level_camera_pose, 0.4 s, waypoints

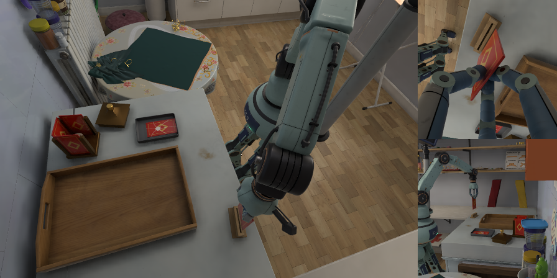R 148 574 149, -1 100 0, -99 -1 -11, 0, tips 0 -10 146, 5 4 146, -6 4 145. Base. Camera 775, 6 85 53, 100 -7 0
R537643287499600500401499489000t500500500i500500500m500500500 B500500500

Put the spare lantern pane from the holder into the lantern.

R526628293495600499401495488007t500515492i482489486m517490488
